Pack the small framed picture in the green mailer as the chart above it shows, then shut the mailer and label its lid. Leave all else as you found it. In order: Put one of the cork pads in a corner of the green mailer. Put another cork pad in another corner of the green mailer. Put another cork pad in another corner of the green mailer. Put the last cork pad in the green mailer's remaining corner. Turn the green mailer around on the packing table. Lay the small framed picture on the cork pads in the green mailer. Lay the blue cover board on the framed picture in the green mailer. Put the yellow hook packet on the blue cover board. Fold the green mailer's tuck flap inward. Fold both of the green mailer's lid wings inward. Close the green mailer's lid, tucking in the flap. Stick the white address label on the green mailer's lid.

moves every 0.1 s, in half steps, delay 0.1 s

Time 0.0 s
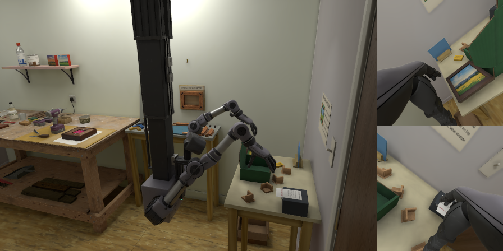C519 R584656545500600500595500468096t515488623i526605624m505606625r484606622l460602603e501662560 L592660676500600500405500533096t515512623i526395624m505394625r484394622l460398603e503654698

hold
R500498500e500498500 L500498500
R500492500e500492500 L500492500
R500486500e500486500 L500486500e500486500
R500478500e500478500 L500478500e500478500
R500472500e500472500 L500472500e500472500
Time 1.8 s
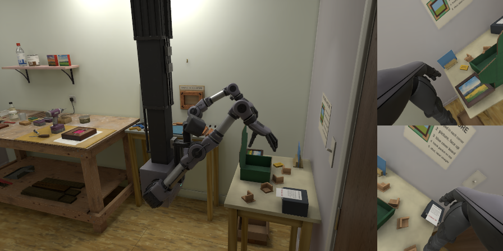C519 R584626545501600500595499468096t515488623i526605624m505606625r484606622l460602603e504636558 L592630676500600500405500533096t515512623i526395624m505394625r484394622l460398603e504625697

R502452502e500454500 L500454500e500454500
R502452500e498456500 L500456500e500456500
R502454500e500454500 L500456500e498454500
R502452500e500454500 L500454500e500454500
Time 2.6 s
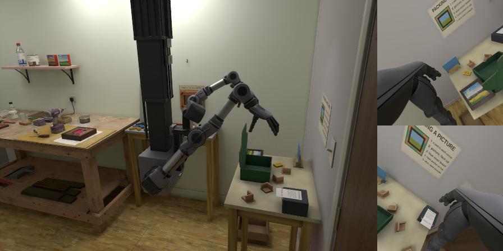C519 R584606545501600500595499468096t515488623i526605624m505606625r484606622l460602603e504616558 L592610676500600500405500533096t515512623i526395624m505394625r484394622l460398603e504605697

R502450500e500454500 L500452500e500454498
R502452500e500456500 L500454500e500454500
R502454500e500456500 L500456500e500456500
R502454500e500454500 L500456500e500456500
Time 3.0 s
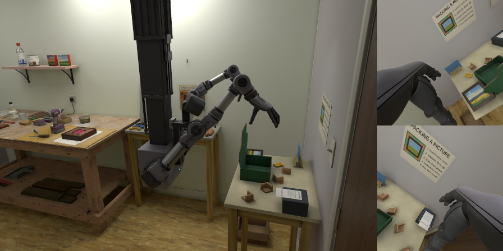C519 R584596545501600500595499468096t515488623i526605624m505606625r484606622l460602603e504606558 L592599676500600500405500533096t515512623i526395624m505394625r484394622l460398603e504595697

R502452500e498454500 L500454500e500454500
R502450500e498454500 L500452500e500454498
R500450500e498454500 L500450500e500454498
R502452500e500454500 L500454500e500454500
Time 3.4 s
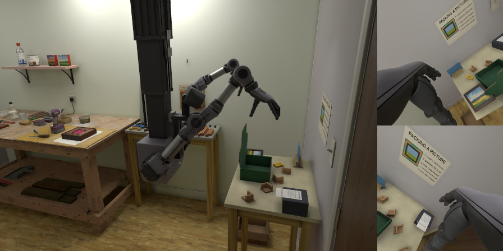C519 R584586545501600500595499468096t515488623i526605624m505606625r484606622l460602603e504596558 L592590676500600500405500533096t515512623i526395624m505394625r484394622l460398603e504585697

R502454500e500456500 L500456500e500456500
R502454502e500456500 L500456500e500456500
R500450502e498454500 L500452500e500454498
R502452500e500456500 L500454500e500456500
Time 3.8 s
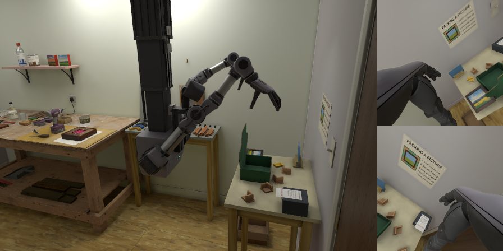C519 R584576545501600500595499468096t515488623i526605624m505606625r484606622l460602603e504586558 L592580676500600500405500533096t515512623i526395624m505394625r484394622l460398603e504575697

R502456500e500454500 L500458500e498456502
R502464500e477434509 L500464500e495458507
R500470500e473440509 L500472500e496466504
R498480500e488466503 L498480500e498478502
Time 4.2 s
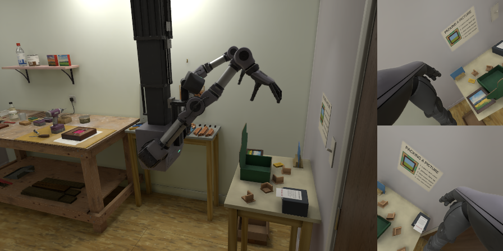C519 R584567546500600500595500468096t515488623i526605624m505606625r484606622l460602603e502574559 L592571676500600500405500533096t515512623i526395624m505394625r484394622l460398603e503565698

R500486500e498486500 L498486500e500486500
Re500494500 L500490500
hold
hold
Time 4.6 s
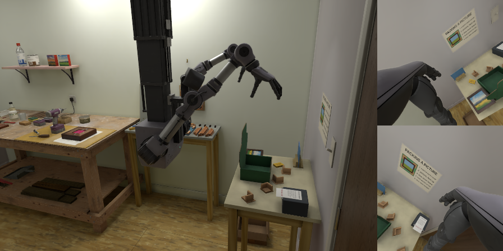C519 R584564546500600500595500468096t515488623i526605624m505606625r484606622l460602603e501569560 L592568676500600500405500532096t515512623i526395624m505394625r484394622l460398603e503562698

hold
R500498500e500498500
R500494500e500494500 L500494500
R500486500e500488500 L500488500e500488500
R500480500e500480500 L500480500e500480500
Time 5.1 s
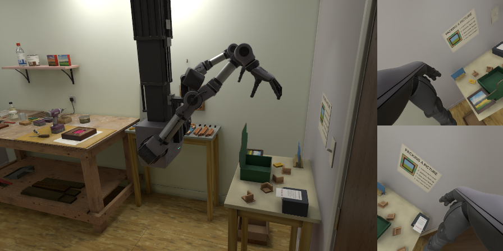C519 R584564546500600500595500468096t515488623i526605624m505606625r484606622l460602603e501569560 L592567676500600500405500533096t515512623i526395624m505394625r484394622l460398603e503561698

R500474498e500474500 L500474500e500474500
R500466500e500466500 L500466500e500466500
R500460500e502462500 L500460500e500460500
R500454500e519474494 L500454500e502458498
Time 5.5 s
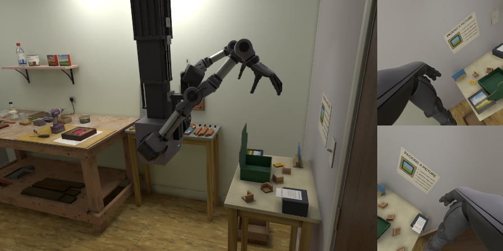C519 R584558545500600500595500468096t515488623i526605624m505606625r484606622l460602603e501564560 L592562676500600500405500533096t515512623i526395624m505394625r484394622l460398603e503556698

R500448500e525480491 L500448500e503456494
R502446500e513468495 L500446500e505454493
R502450500e502456500 L500450500e502454498
R502452500e498454500 L500454500e502456498
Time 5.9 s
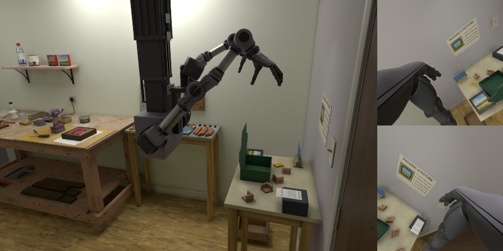C519 R584547545501600500595499468096t515488623i526605624m505606625r484606622l460602603e504557558 L592551676500600500405500533096t515512623i526395624m505394625r484394622l460398603e504546697

R502452500e498454500 L500454500e502456498
R500450500e498454500 L500454500e500454500
R502454500e500456500 L500456500e500456500
R502452500e498454500 L500452500e502454498
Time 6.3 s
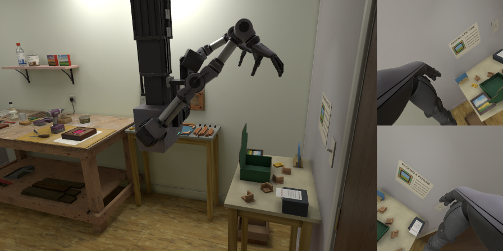C519 R584537545501600500595499468096t515488623i526605624m505606625r484606622l460602603e504547558 L592541676500600500405500533096t515512623i526395624m505394625r484394622l460398603e504536697

R502450500e498452500 L500450500e502454498
R502450500e498454500 L500454500e500456498
R502454500e502456500 L500458500e498456502
R502454500e500456500 L500456500e500456500
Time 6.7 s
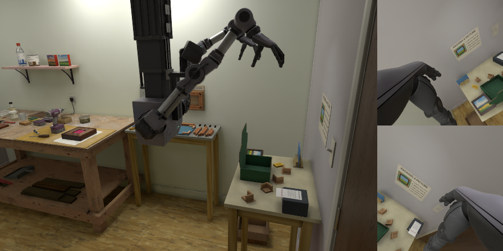C519 R584527545501600500595499468096t515488623i526605624m505606625r484606622l460602603e504537558 L592531676500600500405500533096t515512623i526395624m505394625r484394622l460398603e504526697

R502454502e500456500 L500454500e500456500
R500450502e498454500 L500450500e502454498
R500448500e498452500 L500452500e502454498
R502450500e498454500 L500454500e500456498
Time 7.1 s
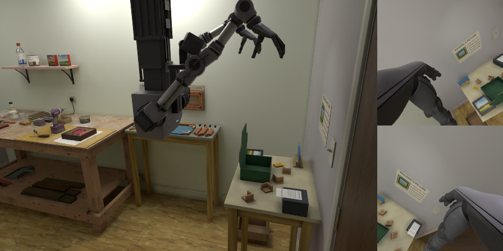C519 R584517546501600500595499468096t515488623i526605624m505606625r484606622l460602603e504527558 L592521676500600500405500533096t515512623i526395624m505394625r484394622l460398603e504516697

R502452500e498454500 L500452500e500454498
R502450500e500454500 L500450500e500454498
R502452500e500454500 L500454500e500454500
R502452500e500454500 L500454500e500454500
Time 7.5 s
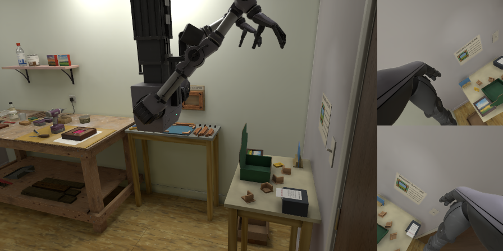C519 R584507545501600500595499468096t515488623i526605624m505606625r484606622l460602603e504517558 L592511676500600500405500532096t515512623i526395624m505394625r484394622l460398603e504506697

R502452500e500454500 L500454500e500454500
R502450500e498454500 L500452500e500454498
R502454500e500456500 L500456500e500456500
R502452500e500454500 L500454500e500454500
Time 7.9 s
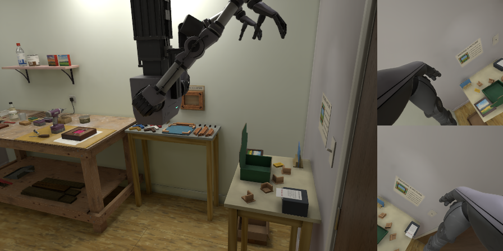C519 R584497545501600500595499468096t515488623i526605624m505606625r484606622l460602603e504507558 L592501676500600500405500533096t515512623i526395624m505394625r484394622l460398603e504496697

R502450500e498454500 L500452500e500454498
R502452500e498454500 L500454500e500456500
R500454500e500456500 L500456500e500456500
R500452500e500456500 L500454500e500454500
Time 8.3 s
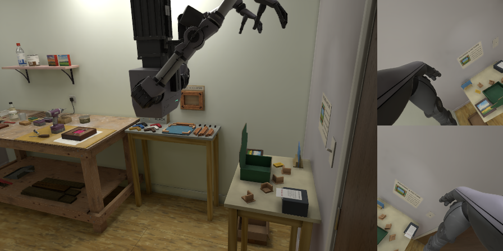C519 R584487545501600500595499468096t515488623i526605624m505606625r484606622l460602603e504497558 L592491676500600500405500533096t515512623i526395624m505394625r484394622l460398603e504486697

R502452500e500454500 L500452500e500454500
R502456500e500454500 L500456500e498456500
R502462500e487444505 L500462500e496456504
R500466502e473436509 L500468500e497462506
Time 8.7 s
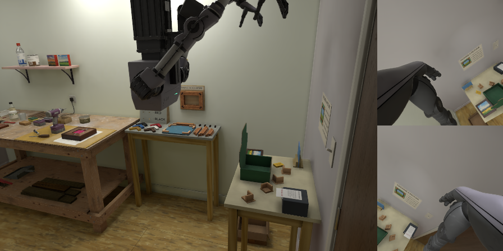C519 R584478545501600500595499468096t515488623i526605624m505606625r484606622l460602603e504488558 L592481676500600500405500533096t515512623i526395624m505394625r484394622l460398603e504477697

R500476500e481456506 L500478500e498474504
R500482500e494478503 L500484500e500482500
R500490500e500492500 L500490500e500492500
hold
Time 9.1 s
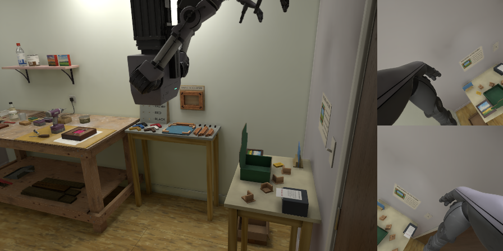C519 R584472545500600500595500468096t515488623i526605624m505606625r484606622l460602603e501478560 L592476676500600500405500533096t515512623i526395624m505394625r484394622l460398603e503470698

hold
hold
L500500500500502500500
L504508502500506498500
L512520503500512498500
